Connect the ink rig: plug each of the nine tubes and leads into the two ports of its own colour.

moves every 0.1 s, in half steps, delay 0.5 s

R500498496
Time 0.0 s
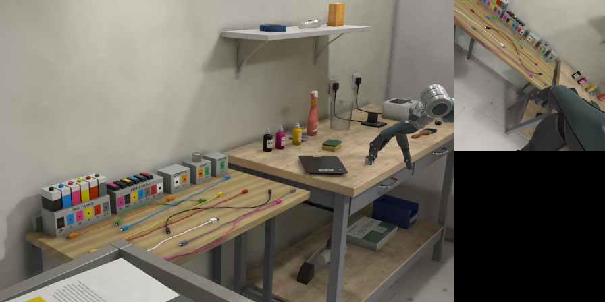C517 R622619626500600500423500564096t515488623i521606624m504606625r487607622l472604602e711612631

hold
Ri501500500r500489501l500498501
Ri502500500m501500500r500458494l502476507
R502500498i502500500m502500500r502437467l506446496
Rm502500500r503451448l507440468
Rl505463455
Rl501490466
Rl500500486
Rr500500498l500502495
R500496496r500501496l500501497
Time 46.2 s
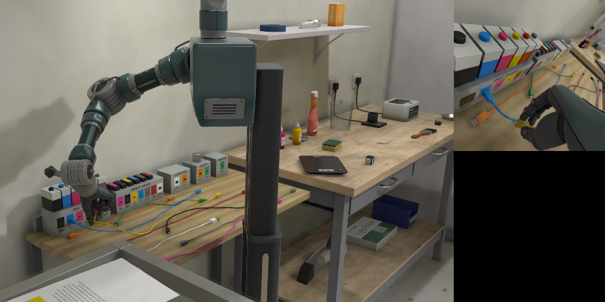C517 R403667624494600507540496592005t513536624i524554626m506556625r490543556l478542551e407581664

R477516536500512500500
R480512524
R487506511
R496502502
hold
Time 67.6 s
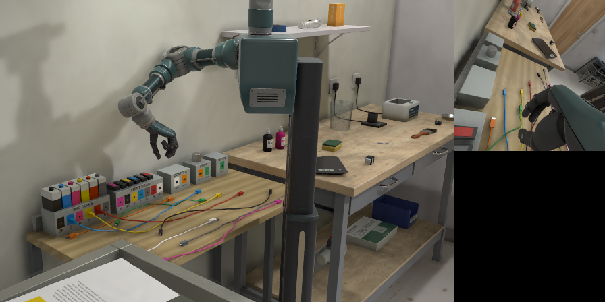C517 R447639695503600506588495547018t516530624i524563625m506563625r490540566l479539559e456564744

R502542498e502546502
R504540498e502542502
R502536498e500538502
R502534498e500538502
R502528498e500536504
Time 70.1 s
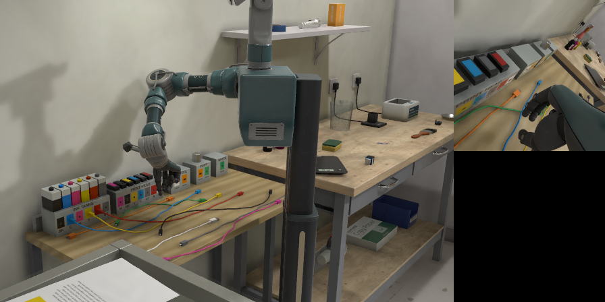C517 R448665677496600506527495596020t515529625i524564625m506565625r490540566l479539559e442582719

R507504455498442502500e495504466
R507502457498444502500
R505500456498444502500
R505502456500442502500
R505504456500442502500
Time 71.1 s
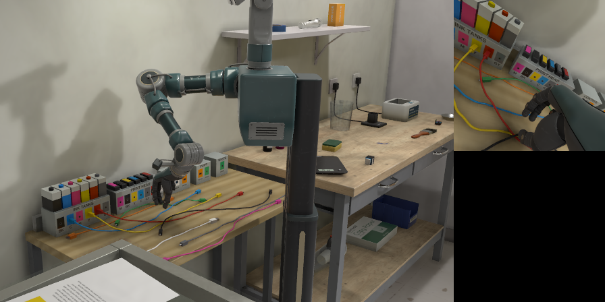C517 R449667654491600498428495570020t515529625i524564625m506565625r490540566l479539559e437578696

R503514462498446502500e507530538
R502520472498452500500e509526539
R501526484498462500500e511526535
R501524492498474500500e506514528
R502520498500484500500e503506514
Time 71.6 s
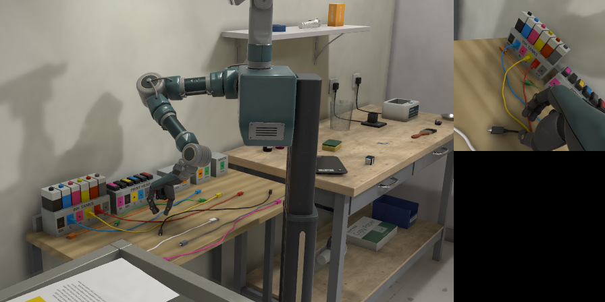C517 R450670642494600493403496524020t515529625i524564625m506565625r490540566l479539559e438584700

R502512498500492500500
hold
hold
hold
hold
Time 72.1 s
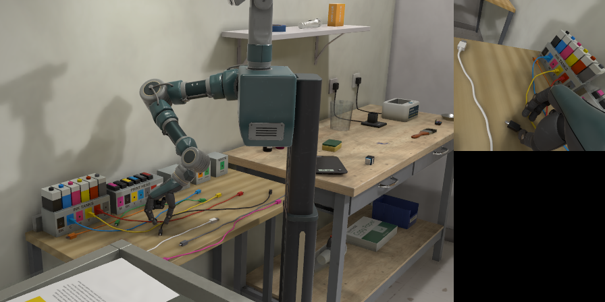C517 R450676638497599490400496492020t515529625i524564625m506565625r490540566l479539559e440589707

hold
R500500498
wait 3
R504510494t501503500i500499500m500499500e504516500
R505518490500502502500t501508498i500497499m500497499r500501498l500500499e506530500
R503522492t500501500i500499500m500499500r500501500l500500501
R502520496l500500501
R502518498r500500501e499504492
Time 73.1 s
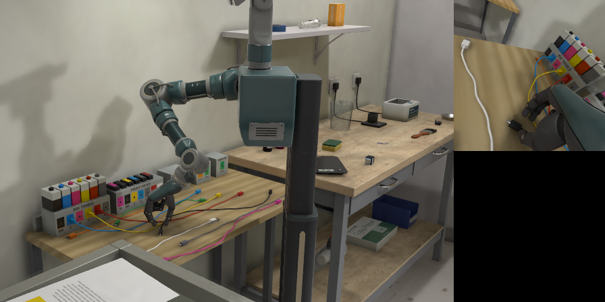C517 R450676638497599490400496491020t515529625i524564625m506565625r490540566l479539559e440589707

R502514498e497496486
R502508498e497494490
hold
hold
hold
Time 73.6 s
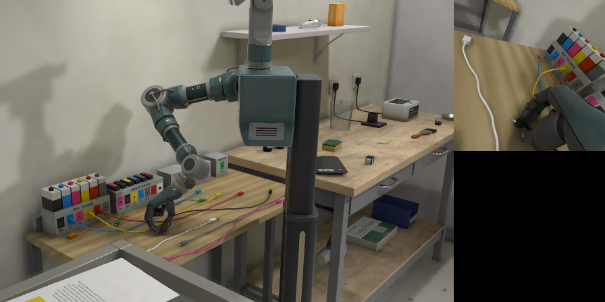C517 R450681637496599490400495492017t515531624i524563625m506563625r490541566l479539560e441594706

Rt500505500i500495500m500495500
hold
R500504500i500495500m500495500
Rt501506500i500495500m500495500
Rt500507500i500494500m500495500
Rt500502499i500500499m500495500
Rt501510496i499496498m500497498r500500499l500500499
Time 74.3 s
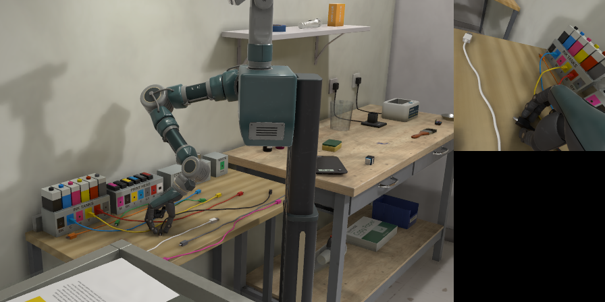C517 R450682636496599490400496492013t515532625i524560626m506561625r490541566l479539560e440593704

Rt502522492i498491497m499493496r500500497l500500497
Rt504532487i497486495m499489494
Rt504532486i497485494m499487493r500500497l501500497
R502498500r500500497
R502488498t504531486r500500497l501501498e501500510
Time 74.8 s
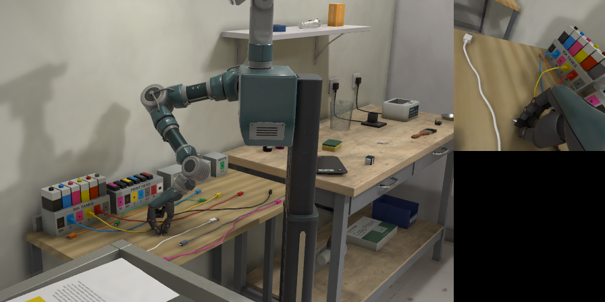C517 R450682636496599490400496492008t515533625i524556625m507555626r490541566l479539560e440593704

R498476498500506500500m497486493r500500497l500501498e501498514
R492468501500518500500t503524491i496489496m497489495r500500497l500500498e501498510
R482466503500532500500t503523491m499490495l500500498e500498502
R472470504500544500500r500501497l500501498
R466474505500550500500t504524491i497488495m500489495l500501498
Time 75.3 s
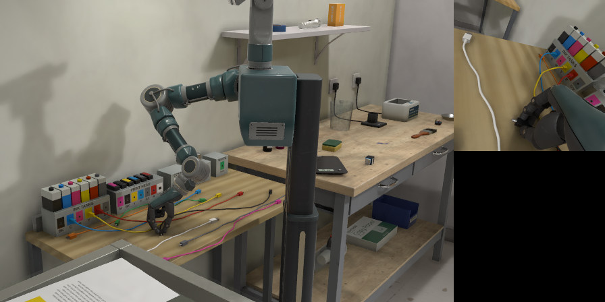C517 R450682637496599490400496492004t515536624i526555626m508555625r490540562l479539556e441593705

R466476507500554500500
R466478507500556500500r499501499l500501499
R464478507500556500500
R464478507500554500500e499504482
R464478507500554500500t504525490i496487495m499488494r500501499e492482473
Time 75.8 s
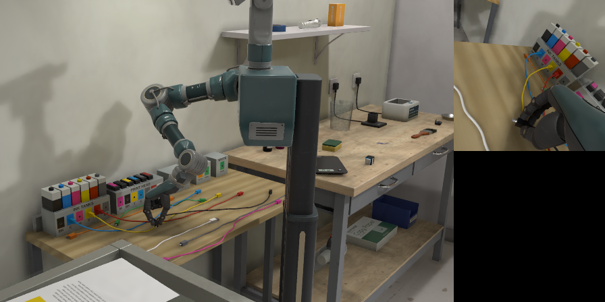C517 R445674638494599491402496519005t514536624i525556626m507556625r490541558l479541552e441594705

R466478505502552500500t504526490e490474471
R472482502500544500500t504527489e492474475
R480486503500534500500i497486494e492470479
R486488503500526500500e495476482
R490492501500516500500e497488490
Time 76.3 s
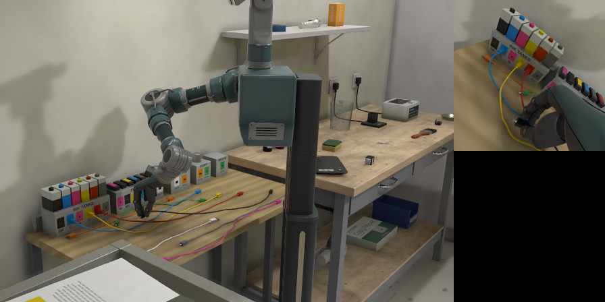C517 R435668640490599494424496564005t514536625i525556626m506556626r490542556l478542551e440595701

Re498492498
hold
hold
hold
hold
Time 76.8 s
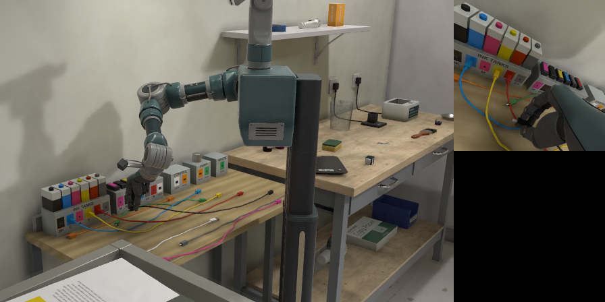C517 R428664642489599498450496586004t514537625i524556626m506556626r490543556l478542551e439589696

B504504502
B512513507
B523526514
B532536520
B537541523
B537541523
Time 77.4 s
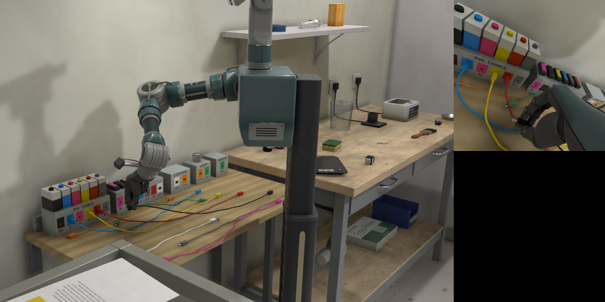C517 R428663642489599498451496587004t514537625i524556626m506556626r490543556l478542551e438588695

B533537520
B525529516
B515517510
hold
hold
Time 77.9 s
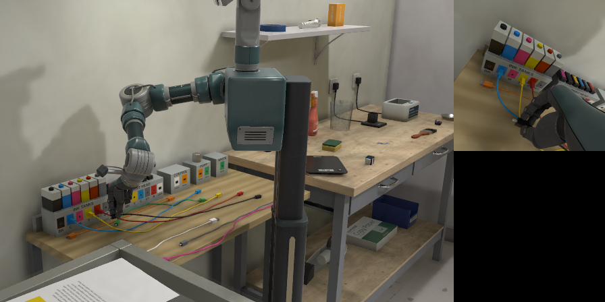C517 R414664617489599498445496583004t514537625i524556626m506556626r490543556l478542551e419589669

hold
hold
hold
R500502494
hold
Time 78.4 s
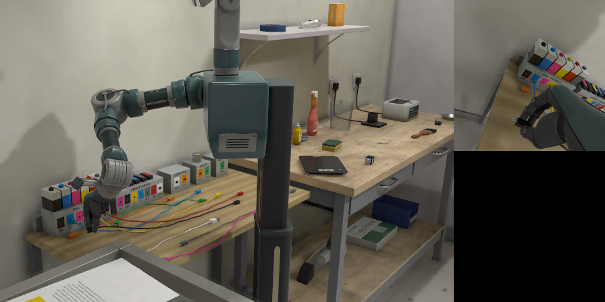C517 R406664601489599497442496581004t514537625i524556626m506556626r490543556l478542551e411588658

hold
hold
hold
R500496498500504500500
R498494500500510500500
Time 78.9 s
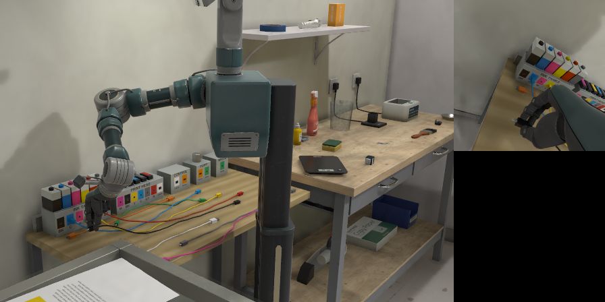C517 R406664603489599497442496581004t514537625i524556626m506556626r490543556l478542551e412588658

R492500501500518500500e499494492
R486510501500528500500e501492480
R480516501502542500500e502502478
R476518504502550498500e504510474
R474518504500554498500t504528488i497485494m499487493e504508474
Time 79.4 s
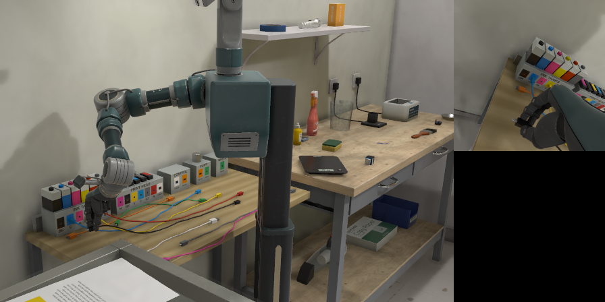C517 R406663603489599497443496582004t514537625i524556626m506556626r490543556l478542551e412589658

R470512504500556500500t505530486i497484493m499485492e504510480
R470506506500558500500t505531486i496483493e504508480
R472500506500558500500e502498480
R475496508500556500500i496484493e503502486
R479494510500556498500e503510492
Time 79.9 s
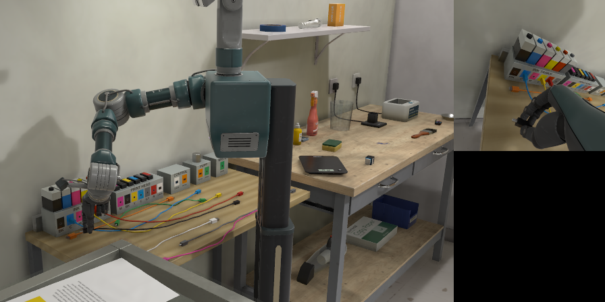C517 R401667604490599502475496597004t514537625i524556626m506556626r490543556l478542551e412589652

R487496517500558498500e500504496
R496498522500558498500t504530487i497485494m496486493e499498508
R498500528500554500500t504528488i497486494m496487493r500501500e498504520
R495506535500550500500t503524491i497488496m496488495e498512528
R483514539500536498500
